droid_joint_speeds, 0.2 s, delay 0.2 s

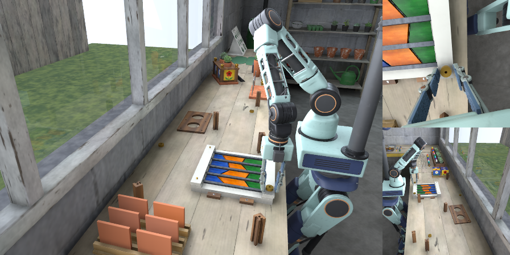R joints 5 42 73 140 -65 46 -163, 194 258 66, 1 0 -100, -98 -18 -1, 37. Torso joints 385. Base. Camera 243 1168 708, 24 -87 -43, -96 -27 1

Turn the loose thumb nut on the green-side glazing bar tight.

[-0.20, -0.30, -0.28, -0.01, 0.30, -0.27, 1.52, 0.87, 0.000, 0.000, 0.000, 0.00]
